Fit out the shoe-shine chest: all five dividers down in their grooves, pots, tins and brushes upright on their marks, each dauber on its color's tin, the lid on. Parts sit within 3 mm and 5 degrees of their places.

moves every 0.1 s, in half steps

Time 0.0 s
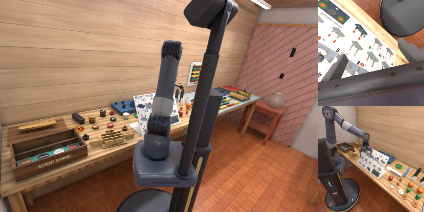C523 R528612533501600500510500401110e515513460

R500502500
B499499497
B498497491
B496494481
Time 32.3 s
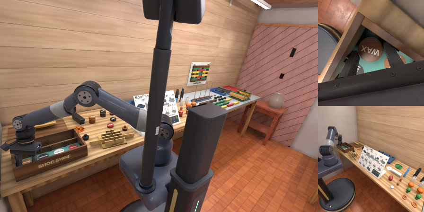C523 R356663405501598480400500497055e429564419

R502430500
R504412506500498500504
R516416531500494500500
R535438558500490500500
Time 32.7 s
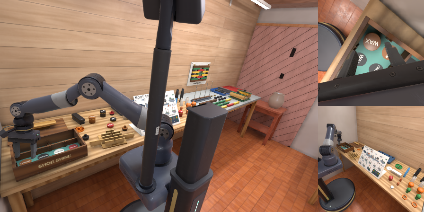C523 R357647406500598480400500496059e434554421

R545466581500486500500
R551486593500484500500
R553500595500486498500
R554500597500486500500
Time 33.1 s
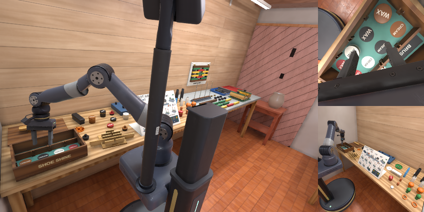C523 R368641426503598480401500485059e440545430

R554500597500484500500
R553500595500486500500
R554502599502486498500
R554502597502486498500
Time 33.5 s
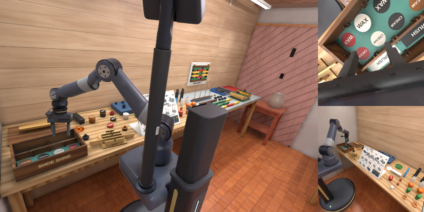C523 R380641447505598481403500474059e446540440

R553502595500484500500
R552502597500484500500
R553502595502486500500
R554500597502486500500
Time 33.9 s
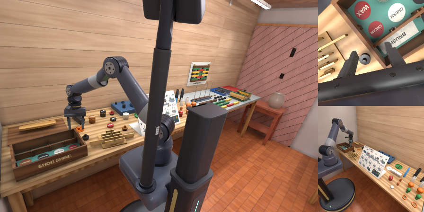C523 R391641467507598481407500464059e451538450

R552500597500486500500
R553502595500486498500
R552502597500484500500
R552502597502484500500
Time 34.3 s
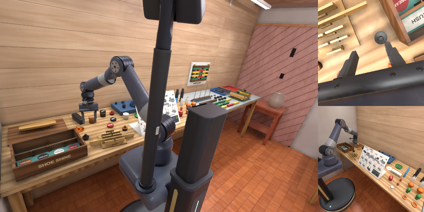C523 R401641486509598482411500455059e456538460

R553502595502486500500
R554502597500486500500
R552502597500486500500
R551508595502486500500
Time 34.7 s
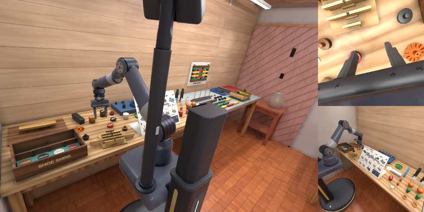C523 R414641509511598483417500444059e461541470

R549522589502486500500
R544538579502486498500
R531548554500488498500
R515546525500492500500
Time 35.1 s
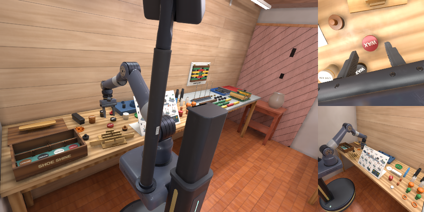C523 R423648525513598484423500436059e463548480

R506530508
R500512500502498500500
R500502498
hold
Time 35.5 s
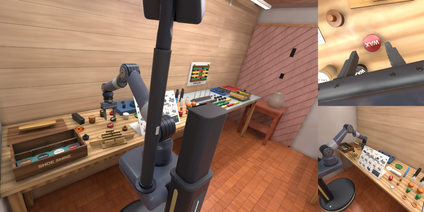C523 R424652526514598485424501435059e463550481

hold
hold
hold
R500502498
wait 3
R500520500
R500542500
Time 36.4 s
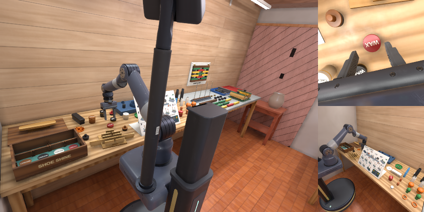C523 R424653526513598485424501435059e462551481

R500558500
R500562500
R502550498
R502534498
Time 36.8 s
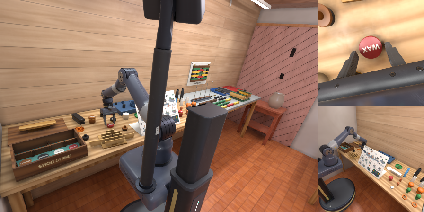C523 R424665526514598485424501435059e460557484

R500520500
R500510500
hold
R502502500
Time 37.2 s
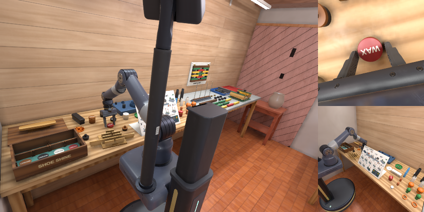C523 R424667526514598485424501435059e459558484

R500502500500500500484
hold
hold
hold
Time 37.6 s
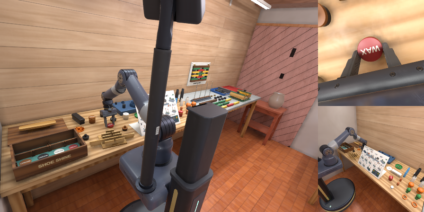C523 R424667526514598485424501435048e459559484

hold
hold
R502476500
R502446500
R500416498500498500500
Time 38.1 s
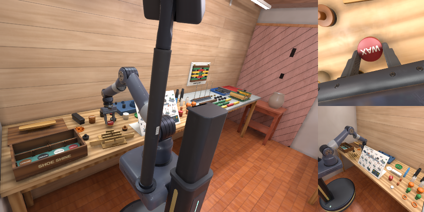C523 R424660526513598485424501434048e460555483

R499402490500494500500
R490408463500486500500
R482430433500478500500
R475458408500474500500
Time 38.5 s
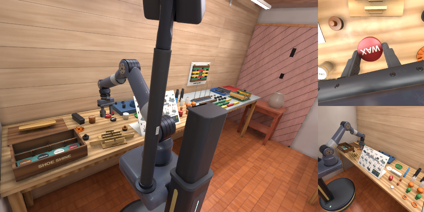C523 R421643519514598487431501427048e463543474

R472486396498476500500
R470502392498476500500
R470504392500476500500
R470504394500476500500
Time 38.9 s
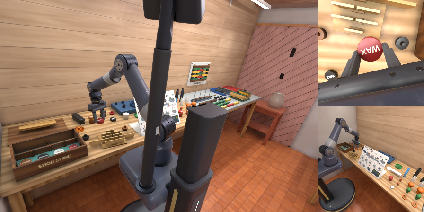C523 R415641496517598490446501416048e460536461

R468504392500476500500
R468506390498476500500
R468504390498476500500
R468506390500476500500
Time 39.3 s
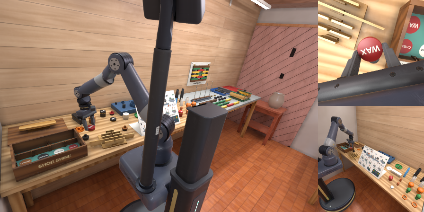C523 R407642473519598493462501407048e456533449

R470506392500476500500
R470504394498476500500
R470504398498478500500
R475504414500482500500
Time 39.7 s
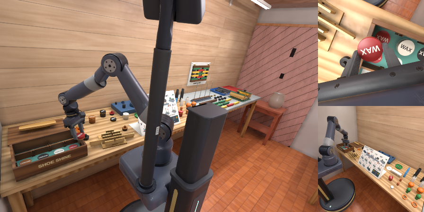C523 R399643447520598497481501402048e452533437

R484504439500486502500
R492502467498492502500
R498502492
hold
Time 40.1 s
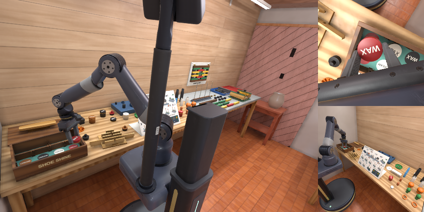C523 R397643441520598498486500401048e451533433

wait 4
R502502502
hold
hold
hold
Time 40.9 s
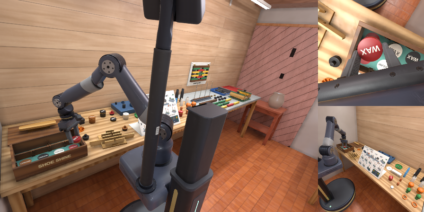C523 R398643442519598497485500401048e451533433

R504520500
R504540500
R502554500
R502560500
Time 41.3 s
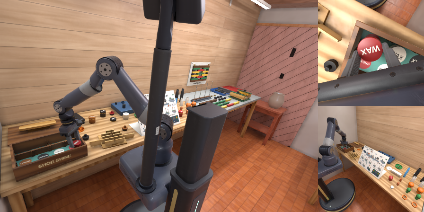C523 R398651442520598497486500401048e448537433

R502560500
R502556500
R502544500
R500528500
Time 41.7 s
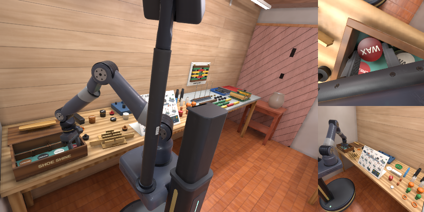C523 R398663442520598497486500401048e443543434

R500516500
R500508500
hold
hold
hold
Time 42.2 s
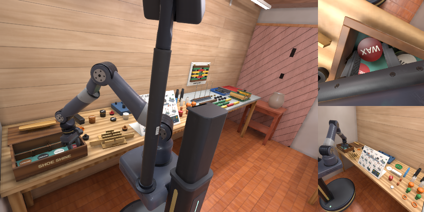C523 R398664442519598497486500401048e442544434

R502502500500500500510
R502502500500500500507
hold
hold
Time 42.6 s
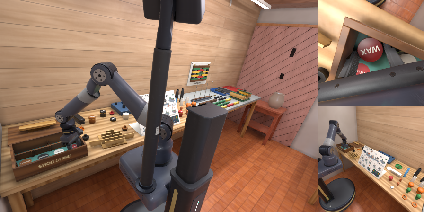C523 R398664442519598497486500401055e442544434

R502490502
R500472502
R500446500
R500418498
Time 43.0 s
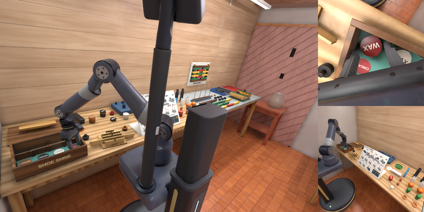C523 R398656442519598497486500401055e444540434

R505412516500502500504
R511426547502506502500
R518454575502508504500
R522476595500510504500
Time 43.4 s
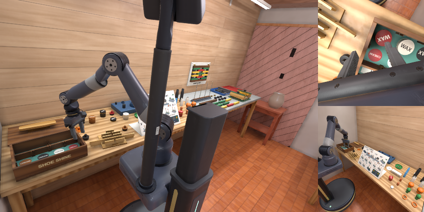C523 R401642453517599497481501402059e453532437

R524494604500512504500
R524500604502512506500
R526502604504510506500
R526502606502510504500
